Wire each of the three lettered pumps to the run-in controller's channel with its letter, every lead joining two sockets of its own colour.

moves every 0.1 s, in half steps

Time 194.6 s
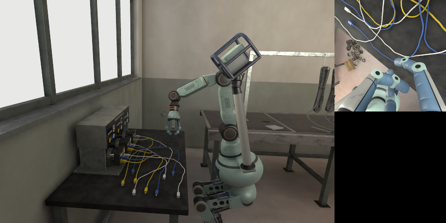C514 R513620579498591459504541591029t500529602i517509647m483510646e593528599

B500502500
B501505500
R500500500 B502509500
B503512500
B504516500
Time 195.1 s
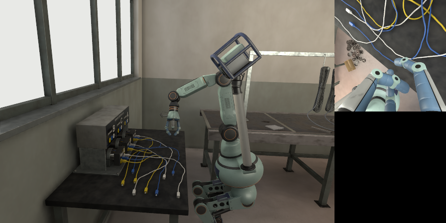C514 R512620576498591459504541591029t500529602i517509647m483510646e592528595

B504519500
B505522500
B506524500
B507527500
B508530500
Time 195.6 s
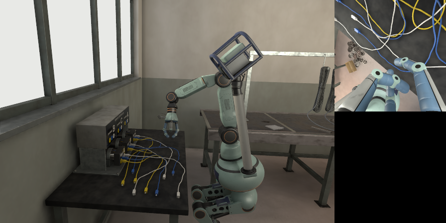C514 R508620564498591459504541591029t500529602i517509647m483510646e589528583

B508532500
B508534500
B509536500
B509537500
B509538500
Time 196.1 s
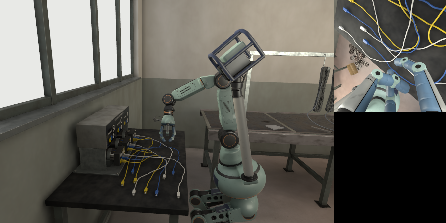C514 R502620545498591459504541591029t500529602i517509647m483510646e583528565

B509538500
B510539500
B510539501
B510539501
B509538500
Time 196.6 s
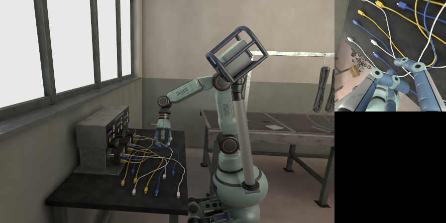C514 R496620525498591459503541591029t500529602i517509647m483510646e576528544

B509538500
B509536500
B509535500
B508533500
B507531500
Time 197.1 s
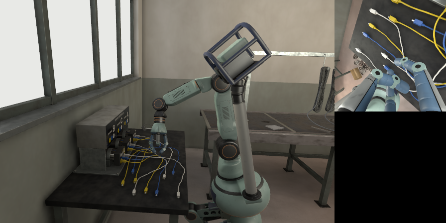C514 R490620505498591459504541591029t500529602i517509647m483510646e570528525

B507528500
B507526500
B506524500
B505521500
B504517500
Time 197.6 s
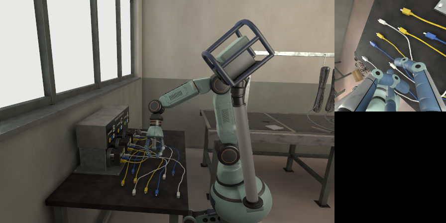C514 R485620492498591460504540591029t500529602i517509647m483510646e566528512

B503514500
B503510500
B502507500
hold
hold
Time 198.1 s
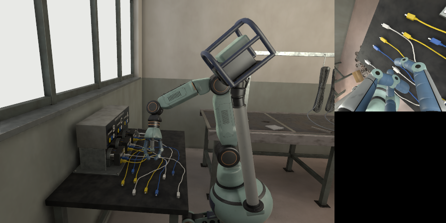C514 R484620487499591460504540591029t500529602i517509647m483510646e564528507

hold
hold
hold
R490506501
R476516502
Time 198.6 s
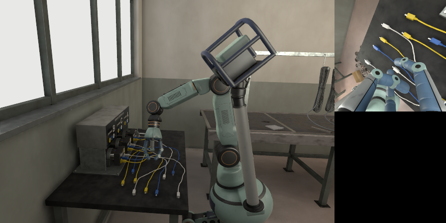C514 R483621487498591460503541591029t500529602i517509647m483510646e563528507

R456530503
R440540502500502500500
R432548502
R432554504
R448550503
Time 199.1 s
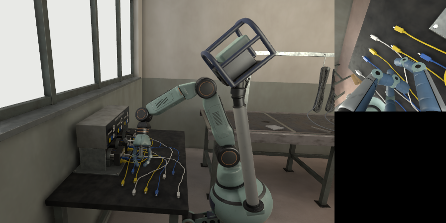C514 R468632488499591459504541591029t500529602i517509647m483510646e545533508

R466544502500502502500
R484530501
R494520500
hold
hold
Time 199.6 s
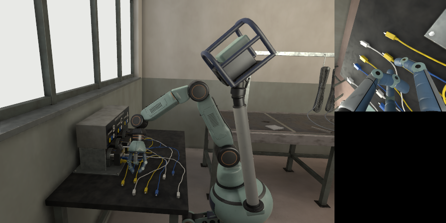C514 R463639488498591459505541591029t500529602i517509647m483510646e539537509

hold
hold
hold
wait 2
R500500502
hold
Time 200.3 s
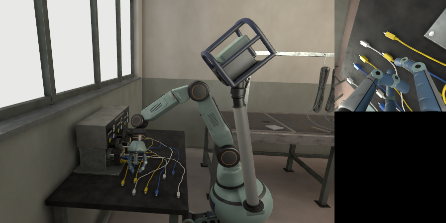C514 R463639488498591460505541591029t500529602i517509647m483510646e539536509

hold
hold
R497508492
R497518484
R498526476
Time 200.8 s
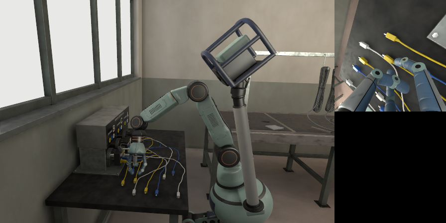C514 R463642486498591460505541591029t500529602i517509647m483510646e538537508

R498526474
R499524480500498500500
R499520490
R500514496
R500508498
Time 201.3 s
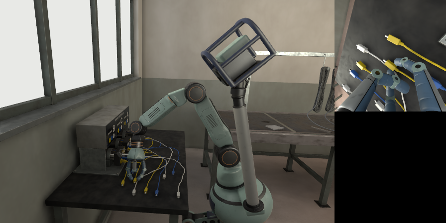C514 R463647483498591460504540591028t500529602i517509647m484509646e535539507

hold
R500504498
hold
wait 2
Ri487493497m512493498
hold
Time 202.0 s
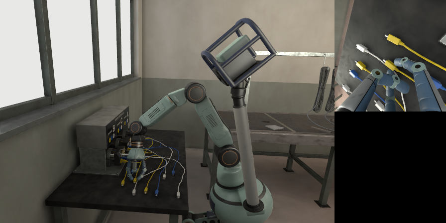C514 R463647483498592460504540591026t500529602i515508647m485508646e535539507

hold
Ri484493494m515494496
Ri481494493m517496496
Rm519498494
Ri481497492m520499493
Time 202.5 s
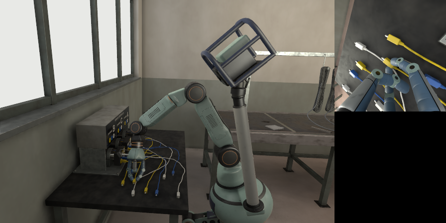C514 R463647483498591460504540591019t500529602i513502649m489503648e535539507

hold
hold
hold
R500498498
R500490500498502500500
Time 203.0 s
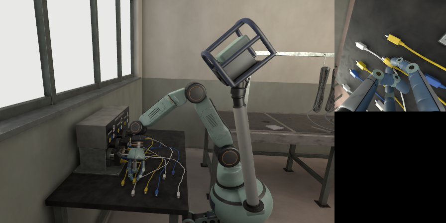C514 R463646482498591460504540591019t500529602i513502649m489504649e535539507

R498476504498506500500
R499458510500512500500
R499444518500520500500
R498436526500528500500
R498434532500532500500
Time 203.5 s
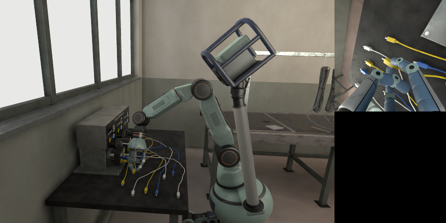C514 R462633487491591460520541589019t500529602i513502649m489505650e543535508

R496434536500534500500
R497436544500534498500
R495440548498534498500
R495442550500536500500
R495444554500536500500
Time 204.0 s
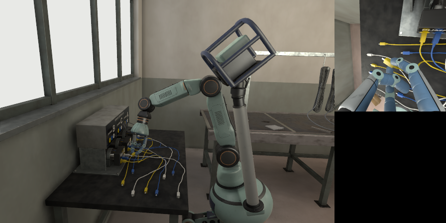C514 R460617500479591465548541577019t500529602i513502649m489505650e554530508

R494448557500534500500
R492456561500534500500
R490464565500536500500
R490470569500536500500
R489474571500534500500
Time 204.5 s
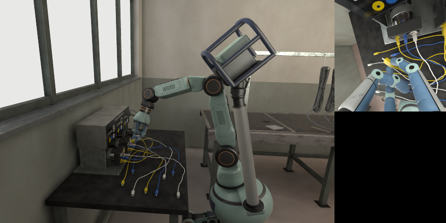C514 R458606517468591473570542558019t500529602i513502649m489505650e558529508

R487478573502534500500
R483482575502536500500
R481486573500536500500
R477490574500536500500
R473494574502536500500
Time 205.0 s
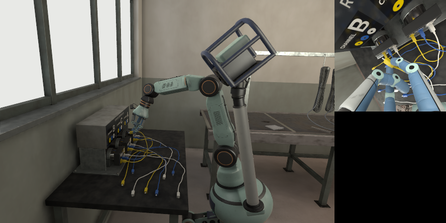C514 R452602538462591485586541531019t500529602i513502649m489505650e555530510

R471498572502536500500
R470500568500534502500
R470508560500534502500
R469518546500532500500
R466522530502528500500
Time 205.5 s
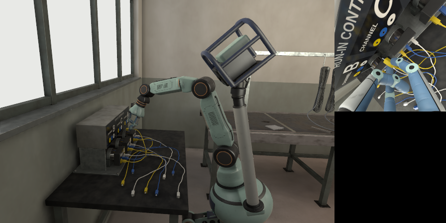C514 R444604554459591497591541503019t500529602i513502649m489505650e547533515

R465524516502522502500
R470520506500514502500
R478512501500506500500
R484504501
R490502501
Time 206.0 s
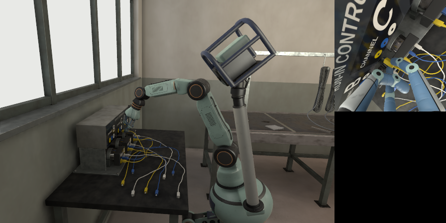C514 R437608556458591501591542496019t500529602i513502649m489505650e541536517

hold
R498500500
hold
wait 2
R494496500500502496500
R490494501502506494500
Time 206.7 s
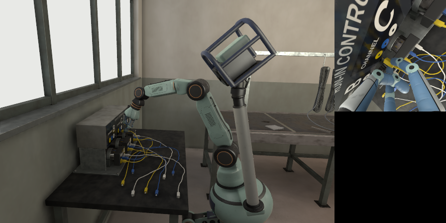C514 R437607556459591501591541495019t500529602i513502649m489505650e540537517

R486496501502504494500
R486498499500502496500
R486498501
R486496501
R484496501500500500500
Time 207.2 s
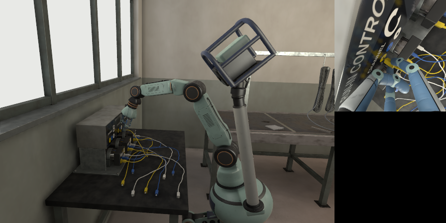C514 R433606556462593503592538493020t500529602i513503649m490506650e536539519

R484500501
R486504499
R494504498
R498504498
R502504498
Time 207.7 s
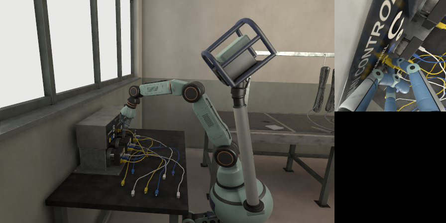C514 R432606556463593503592537493021t500529602i513505649m490508650e535540519

hold
R500502500
hold
hold
Ri502501500m497502500
Ri504502501m493504501
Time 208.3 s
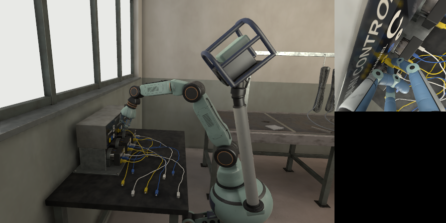C514 R433607556462593503592538493021t500529602i514504649m489507650e535540519

Ri505503500m490506500
hold
Ri500502499m499501499
Ri499502498m502499498
Ri499502498m503498498
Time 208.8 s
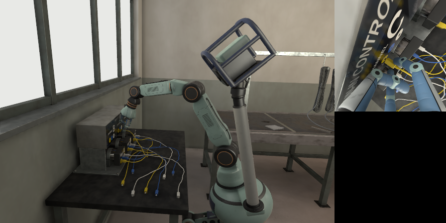C514 R432607556462593503592538493028t500529602i516507648m483511649e535540519

Rm501498498
Ri500502499
Rm500500499
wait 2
R506502500500500506500
R512504501501500514500
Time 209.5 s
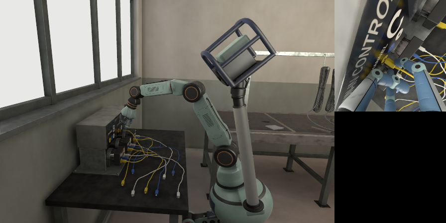C514 R433607556461592503592539493028t500529602i516509647m484510647e536539519

R516508501501498522500
R518510503502498524500
R516510503501500520500
R510508501501500514500
R504506502
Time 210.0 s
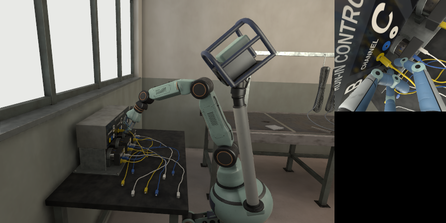C514 R436609556445584503583555495028t500529602i516509647m484510647e545534515

hold
R500500500500500500500
hold
Ri491495500m508495500
Ri488493497m512493497
Rm511493497
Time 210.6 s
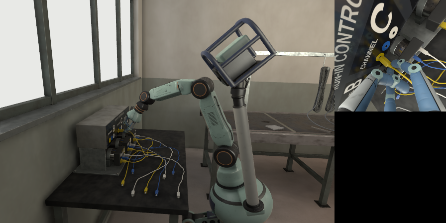C514 R436609557444583503583556495017t500529602i509505646m490506647e545534515

Rm508495497
R500500500i490495496m511494495
Ri486493493m515492491
Ri482492490m519491488
Ri479493488m522491486
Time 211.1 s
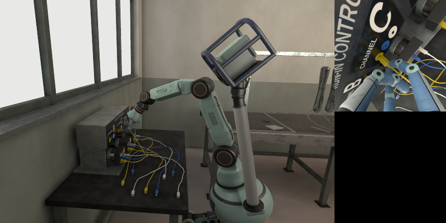C514 R437609556445583503583556495014t500529602i508501646m492502646e546534515

Ri477494486m523493485
Ri475496485m525495484
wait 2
R496502498
R494504498
R488504499
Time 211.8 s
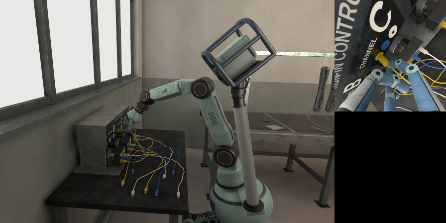C514 R437609556445583503583556495013t500529602i507502646m492502646e545534515

R482504499
R478502499
R476500500i495499497m506499497
R476498502i492497495m509496495
R476500502i489492492m511492493
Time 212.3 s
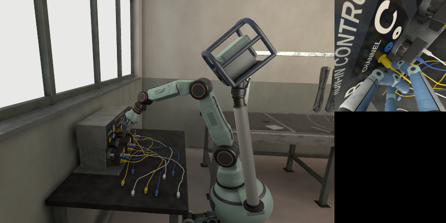C514 R434610556445583503583555495018t500529602i507509646m493509646e543535516

R480500501500500500500i488485489m514485490
R484500501500500496500i486479486m514480488
R488500501499500488500i487475485m513476487
R492500501501500484500
R492498501501500484500
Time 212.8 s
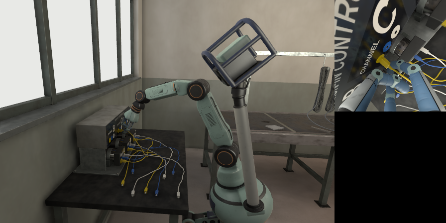C514 R434611556453588503588547495013t500529602i507503645m493503645e540537517

R490496501499500488500
hold
hold
hold
Ri511507500m488507500
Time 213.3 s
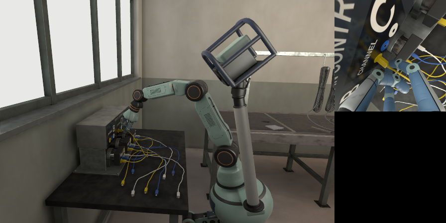C514 R435611556459591502591541494013t500529602i508500644m494500644e538538518

Ri510506499m490506499
Ri511506499m489506499
Ri512505498m486506500
Ri506504502m495504502
Ri500502504m500502503
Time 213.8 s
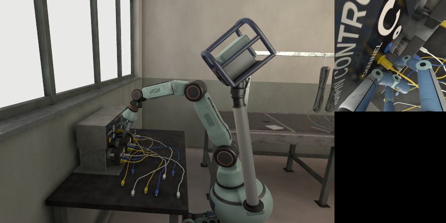C514 R433611556458591502590542494035t500529602i522509643m478509645e537538518

Ri496501504m505501503
Ri495500502
hold
Ri498500500
hold
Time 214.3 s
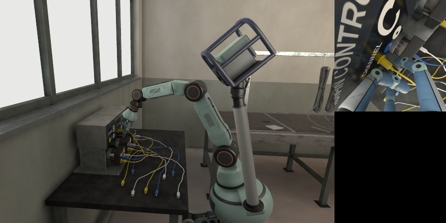C514 R433611556458591502590542494029t500529602i517509646m483509647e537538518

hold
R504494500
R508486499
R514476497
R520470495500496498500
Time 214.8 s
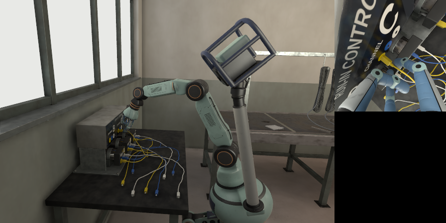C514 R435607556458591502591542495029t500529602i517509646m483509647e539537517

R531470486500490496500
R539478477500482494500
R546492469497474492500
R550502463497468490500
R551506459497464488500
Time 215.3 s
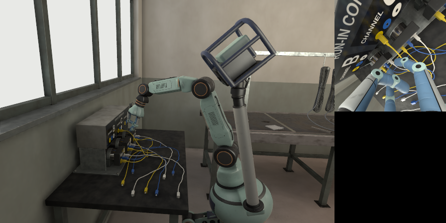C514 R447604548464593493592536514029t500529602i517509646m483509647e546533514

R553508456499464488500
R553508456499464488500
R553510456499464488500
R551510457501464490500
R551510455501464490500
